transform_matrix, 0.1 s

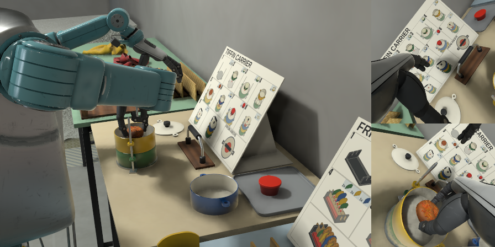R 462 134 103, 0 0 -100, 99 -13 0, 29, tips 15 17 125, 15 77 126, 6 45 64. L 601 204 203, 0 0 -100, -76 65 0, 96, tips 15 26 115, 22 -119 116, 4 -120 117. Base. Camera -181 -893 614, 58 72 -38, 77 -64 -4
right matrix: 0.133 0.991 0.001 0.462 0.991 -0.133 -0.004 0.134 -0.004 0.001 -1.000 0.103; gripper: 0.029; thumb: 0.015 0.017 0.125; index: 0.015 0.077 0.126; middle: 0.006 0.045 0.064
left matrix: -0.653 -0.758 -0.002 0.601 -0.758 0.653 0.001 0.204 0.001 0.002 -1.000 0.203; gripper: 0.096; thumb: 0.015 0.026 0.115; index: 0.022 -0.119 0.116; middle: 0.004 -0.120 0.117
base: 0.000 0.000 0.000

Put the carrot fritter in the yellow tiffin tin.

right matrix: 0.134 0.991 0.002 0.462 0.991 -0.134 -0.001 0.134 -0.001 0.003 -1.000 0.081; gripper: 0.014; thumb: 0.016 0.020 0.124; index: 0.016 0.074 0.125; middle: 0.006 0.044 0.067
left matrix: -0.653 -0.758 -0.003 0.600 -0.758 0.653 0.000 0.204 0.001 0.002 -1.000 0.203; index: 0.021 -0.119 0.116
